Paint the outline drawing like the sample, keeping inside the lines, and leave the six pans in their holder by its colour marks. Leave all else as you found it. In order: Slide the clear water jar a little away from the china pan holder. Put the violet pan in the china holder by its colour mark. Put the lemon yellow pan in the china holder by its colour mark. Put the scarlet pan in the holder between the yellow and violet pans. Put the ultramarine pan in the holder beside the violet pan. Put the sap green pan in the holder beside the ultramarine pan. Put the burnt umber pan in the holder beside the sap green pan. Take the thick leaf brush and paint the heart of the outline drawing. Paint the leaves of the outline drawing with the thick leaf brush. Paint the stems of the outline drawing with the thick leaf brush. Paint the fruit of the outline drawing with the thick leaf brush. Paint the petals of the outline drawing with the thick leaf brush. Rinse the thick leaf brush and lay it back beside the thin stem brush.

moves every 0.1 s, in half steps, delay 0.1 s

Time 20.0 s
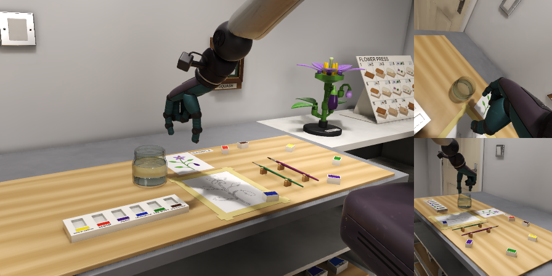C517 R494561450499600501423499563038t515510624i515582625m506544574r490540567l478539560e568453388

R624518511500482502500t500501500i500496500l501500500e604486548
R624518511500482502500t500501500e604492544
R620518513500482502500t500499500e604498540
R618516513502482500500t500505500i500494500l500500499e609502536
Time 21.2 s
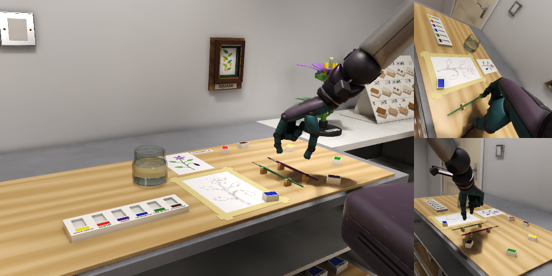C517 R557571456497600501407496536031t515515625i515578625m506544574r490540566l479539560e619455401

R626520511500482502500
R606528510502486500500
R574542507500490500500
R540542502
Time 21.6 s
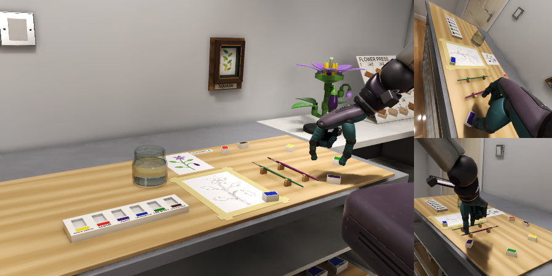C517 R579577459495600502404495526031t515515625i515578625m506544574r490540566l479539560e634461401

R516526499
hold
hold
hold
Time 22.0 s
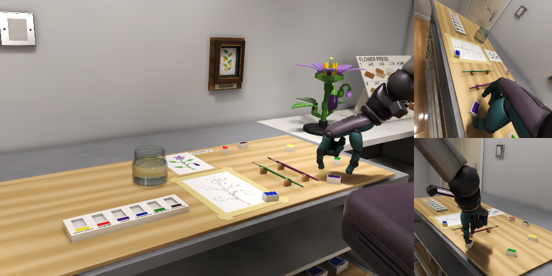C517 R581580459495600501403495525031t515515625i515578625m506544574r490540566l479539560e636463403

hold
hold
R498498500
hold
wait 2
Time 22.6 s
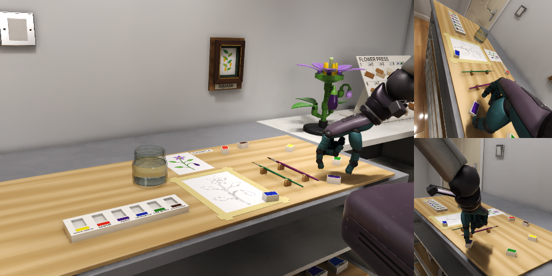C517 R581580459495600501403495525031t515515625i515578625m506544574r490540566l479539560e635463403

R500502496t500501500i500499500
R500512494t500512500i500488500
R500522494
R500528494t500505500i500495500
R500526496t500505499i500495499m500500499l500500499
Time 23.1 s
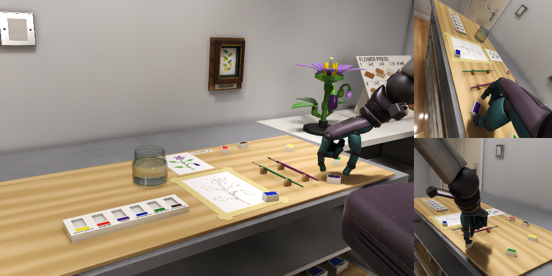C517 R581583459495600501403495525017t515524625i515569626m506544574r490540566l479539560e637465405

R500518496t500503500i500497500m500500501l500501500
Rt500503499i500496499m501500500l500500499
Rt501507498i501492498m500500498r500501498l500500498
Rt501510497i502488497m500500497r500500497
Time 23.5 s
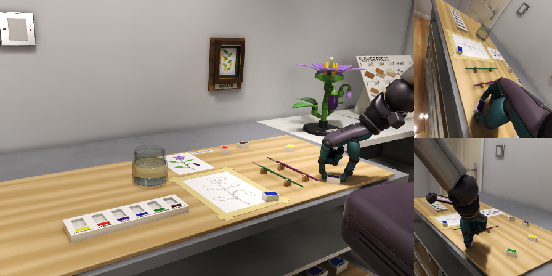C517 R581586458495600501403495525015t515526625i515568625m506543574r490540566l479539559e638467407

Rm500500497r500500497l501500497
Rm500500497r500500497
Rm500500497r500500497l501501498
R500494498t501510498m500500497r500500497l500501498
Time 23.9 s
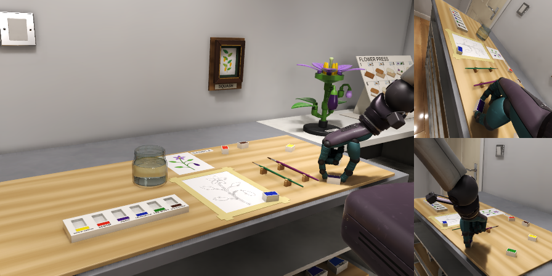C517 R581586458495600501403495525014t515526624i516566625m506544570r490540562l479539556e638467407

R496470496m500500497r500500497l500500498e479474483
R486444491502502500500i501490498m500500497l500500498
R457436478502508500500m500500497r500501497l500501498
R425446463500514500500
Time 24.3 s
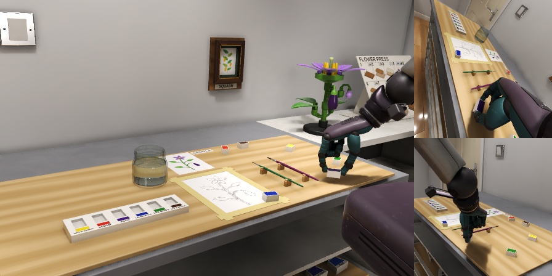C517 R579580458495600502404495526014t515526624i516566625m506544566r490540559l479540553e635463404

R402468452500518500500i501490497m500501497l500501498
R390486445500520500500
R386496443500520500500r499501499l500501499
R386498443500520500500
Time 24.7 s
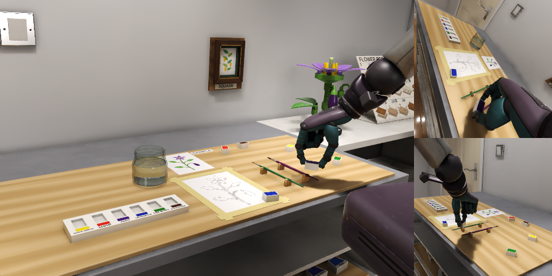C517 R562574450496600502407495537014t515526624i515566625m507545563r490541557l478541551e628456398

R386498443500520500500
R386498443500520500500r500502499
R386500443500520500500e456516546
R386500443500522500500e448520554
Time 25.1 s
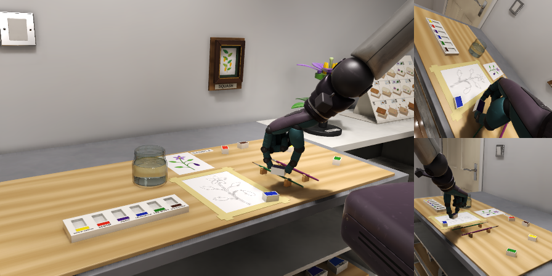C517 R538574439496600502413496549014t515526624i515566625m507545563r490543556l478542551e618457405

R388500443500522500500e436524557
R386498443502520502500e420522555
R386498443502520502500e406524548
R386498443502520502500e394526542
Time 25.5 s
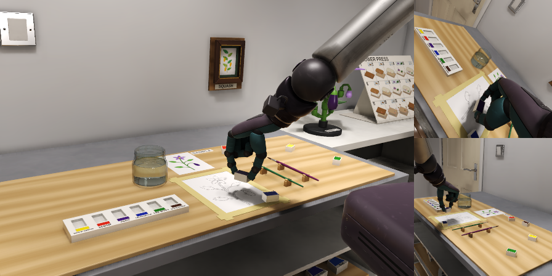C517 R517575429496600503420496560014t515526624i515566625m507545563r490543556l478542551e604461414

R386498443500522500500e389530533
R386498443500522500500e383532525
R388498443500520500500e381536515
R388498443502520500500e380538507
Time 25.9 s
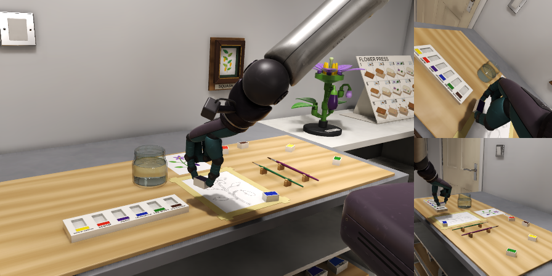C517 R496575419497600503429496571014t515526624i515566625m507545563r490543556l478542551e584466419

R388498443502520500500e380542499
R388498443500520500500
R388498443500520500500
R394504448500520502500
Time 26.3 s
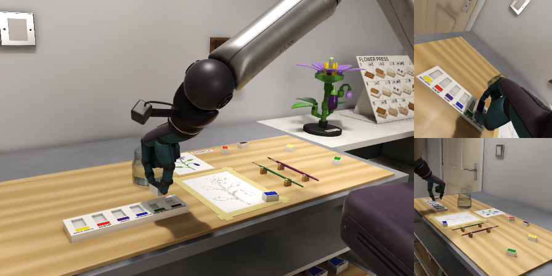C517 R475575409498600503439496579014t515526624i515566625m507545563r490543556l478542551e562474418

R420522459502516502500
R449538474502510502500
R479532487
hold
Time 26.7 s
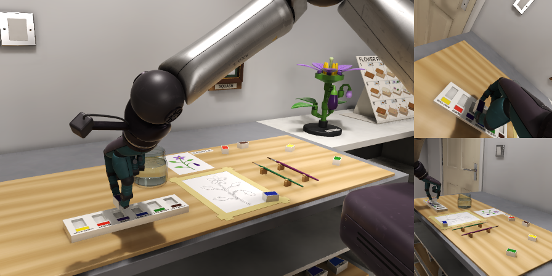C517 R463580403498600504445495583014t515526624i515566625m507545563r490543556l478542551e549482415

R502502498
hold
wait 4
R504496498
hold
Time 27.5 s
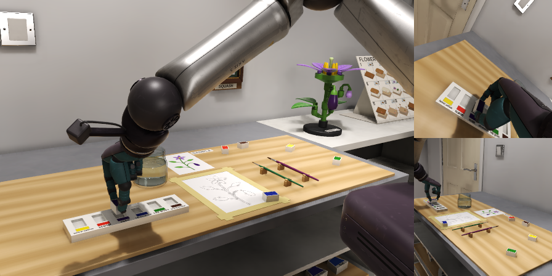C517 R463580403497600504445495583014t515526624i515566625m507545563r490543556l478542551e548482415

hold
hold
R502504502500502498500
R500510502
R500514502
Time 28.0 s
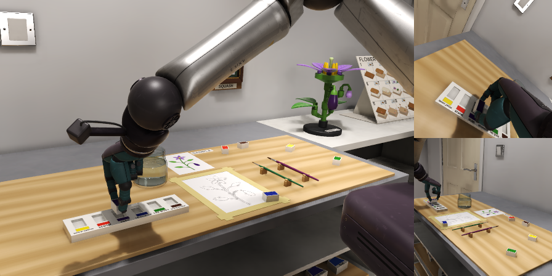C517 R464581404498600504446495584014t515526624i515566625m507545563r490543556l478542551e548483415

R500514500
R502508498
R502504498
hold
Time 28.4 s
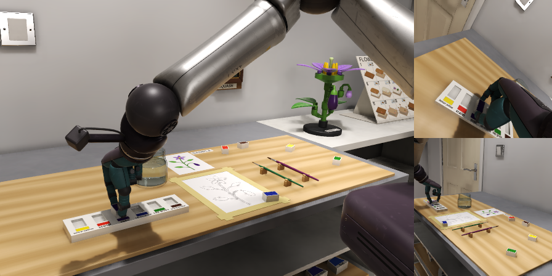C517 R463583404498600504446496584014t515526624i515566625m507545563r490543556l478542551e547484415

hold
hold
Rt501508498i501493498
Rt500503500i500498500
Rt500499500i500501500
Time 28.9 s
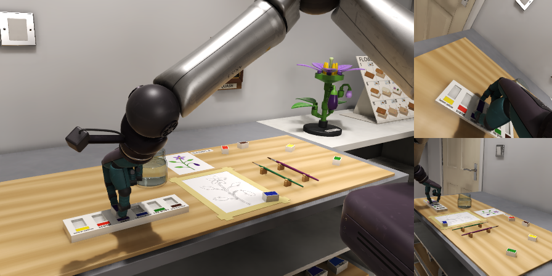C517 R463583404498600504446496584015t515526624i515567625m507545563r490543556l478542551e547484415

Rt500496500i500503500
Rt500494500i500504500
Rt500489500i500511500m500499505r500498504l501498503
Rt500489500i500509500m500498507r500499504l500499503
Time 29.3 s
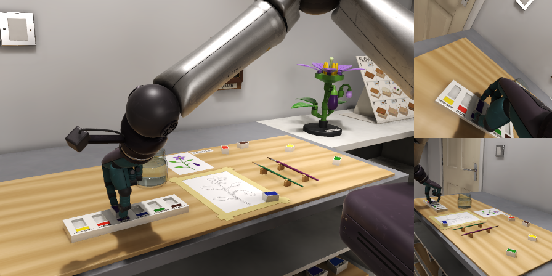C517 R463583404498600504446496584021t515522624i515570625m507545563r490543556l478542551e547484415

Rt500490500m500499509r500498507l501498505
Rt500493500r500500504l500499503
Rt500497500m500501504r500500504
R504492498t500502500r500500502l500500502
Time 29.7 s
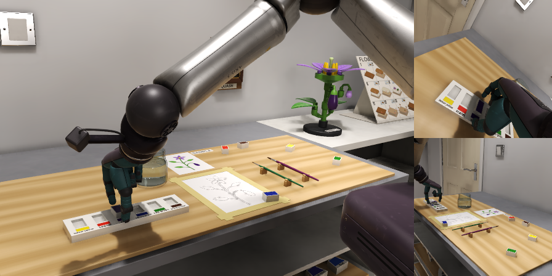C517 R463583404498600504446496584035t515510624i515578625m507543573r490541563l478540556e547484415

R504468500t500504500r500500502
R510440506500502500500m500500501r500500502
R527424527500508500500l500500502
R550428552500516500500r500499501e564454511
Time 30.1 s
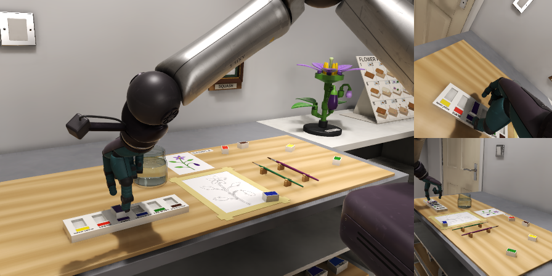C517 R465575405498600504447495585032t515514624i515578625m507544574r490541565l478540558e551479414

R569452573500522500500t500501500r500499501
R581476585500526500500l501499501
R586494590500526500500
R586498592500528500500
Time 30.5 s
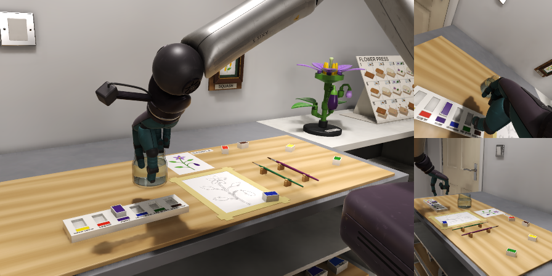C517 R478569420499600504460495592031t515515624i515578625m507544574r490540566l479539560e564472417

R588498594500528500500
R588498594500528500500
R588498594500526500500
R586498592500526500500
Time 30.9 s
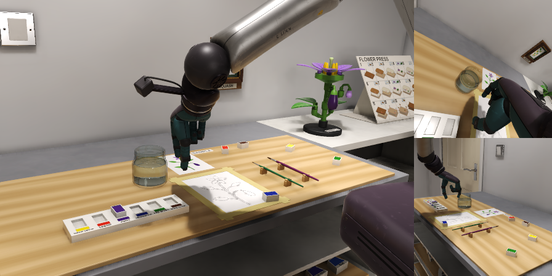C517 R492569435499600504475496597031t515515624i515578625m507544574r490540566l479539560e573469419

R586498592502526500500e556492510
R586498592502528500500
R586498592500528500500
R586498592500528500500
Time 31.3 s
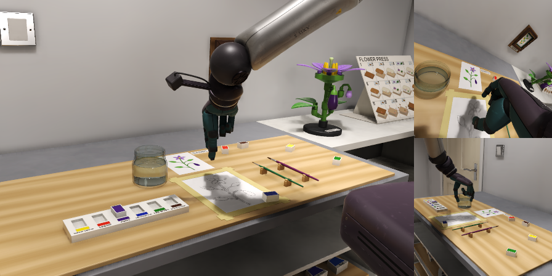C517 R509569454500600505493495600031t515515624i515578625m507544574r490540566l479539560e586467421

R586498592500528500500
R588498594502528500500
R588498594502526500500
R586498592500526500500
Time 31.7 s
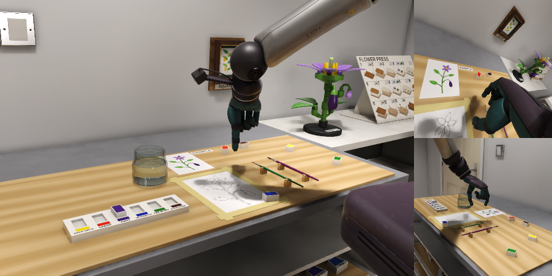C517 R525569471501600505510495599031t515515624i515578625m507544574r490540566l479539560e593467421

R586498592500526500500
R586498592500528500500
R588498592502528500500
R588498592502528500500e531524521
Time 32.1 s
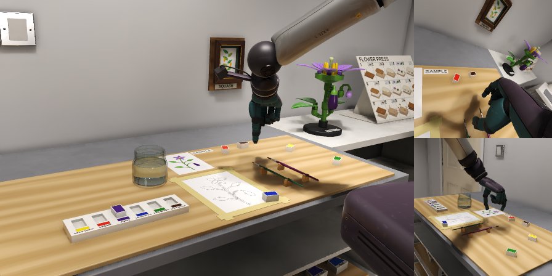C517 R540569488501600504527496596031t515515624i515578625m507544574r490540566l479539560e599469424

R588498592500528500500
R586498594500526500500
R584500592500526500500
R585506588502526500500
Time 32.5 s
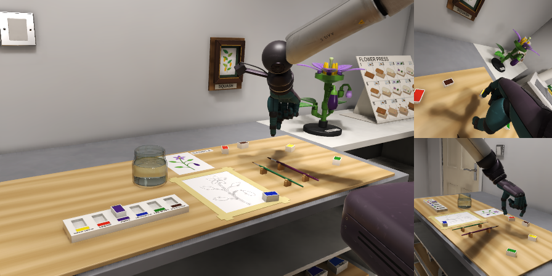C517 R555569505502600504543496590031t515515624i515578625m507544574r490540566l479539560e604474428

R573526575502522500500
R558546560502518500500
R537562538500512500500
R517562519
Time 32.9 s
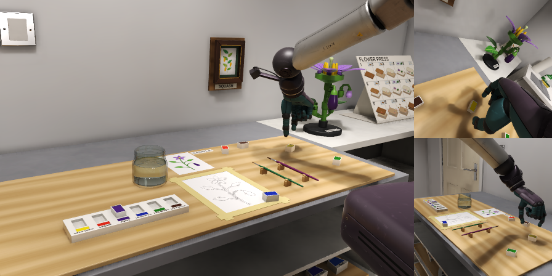C517 R567576517502600503554496584031t515515624i515578625m507544574r490540566l479539560e606482434

R506542504
R502518500502500500500
hold
hold
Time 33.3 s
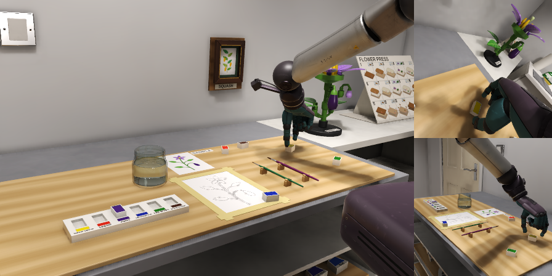C517 R567582518502600504554496584031t515515624i515578625m507544574r490540566l479539560e605485436

hold
hold
R500500498
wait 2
R498512498t500512500i500488500
R498526498
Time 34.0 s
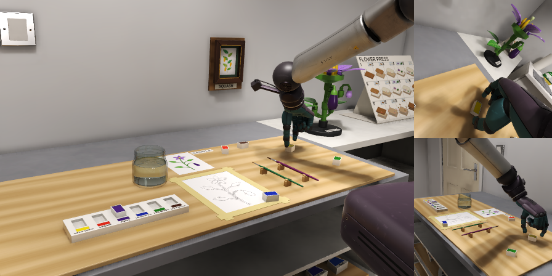C517 R567582518502600504554495584029t515516624i515576625m507544574r490540566l479539560e605485436

R498524498t500511500i500489500
R500512498t500502500i500497500
Rt500505499i501494499m500500498r500500498l500501498
Rt501510497i502490497m500500497r500500497l501500497
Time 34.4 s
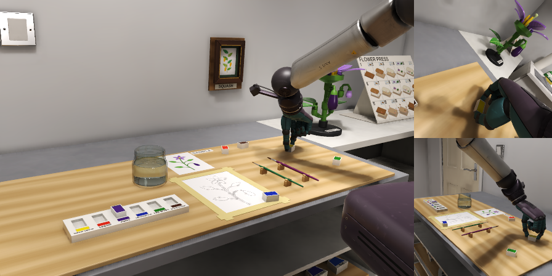C517 R567585518502600504554495584015t515525624i515568625m507544574r490540566l479539559e604487437

Rm500500497
Rt501510498i501489497m500500497r500500497l501500497
Rm500500497r500500497
Rm500500497l500500497
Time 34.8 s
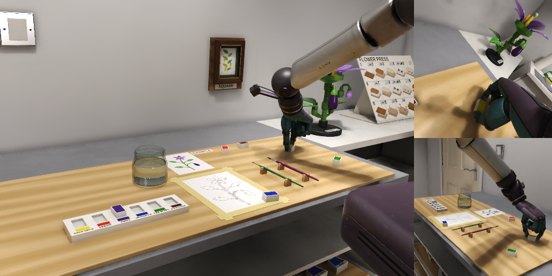C517 R567586518502600504554495584014t515526624i516567625m507544570r490540562l479539556e604487437

Rm500500497r500500497l500500498
R502494498
R500468496m500500497r500501497l500501498
R498436494500498500500
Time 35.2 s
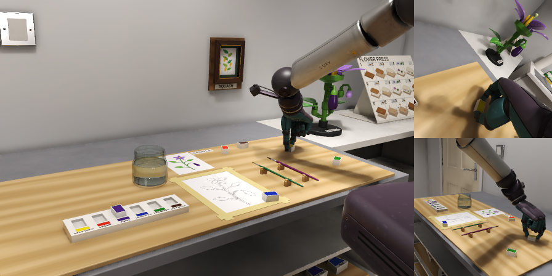C517 R567584518502600504554496584014t515526624i515566625m507544567r490540559l479539553e604486437

R487404481500496500500m500500497l500501498
R471392467500492500500r499501498l500501499
R448404444500486500500
R433430425500480500500m500501499l500501499
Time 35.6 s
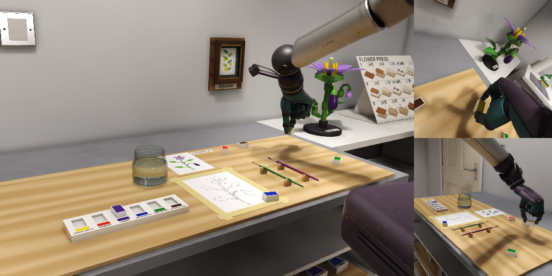C517 R563569514502600504552495586014t515526624i515566625m507544564r490541557l478541552e605479432

R419460413500476500500r500502499
R414480406500476500500
R410492404500474500500
R410496402500474500500
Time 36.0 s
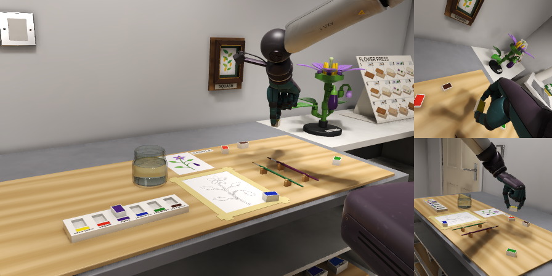C517 R546562497502600505537495593014t515526624i515566625m507545563r490543556l478541551e602468423

R412498402500474500500
R412498402498474500500
R412500402498474500500
R412500402500474500500
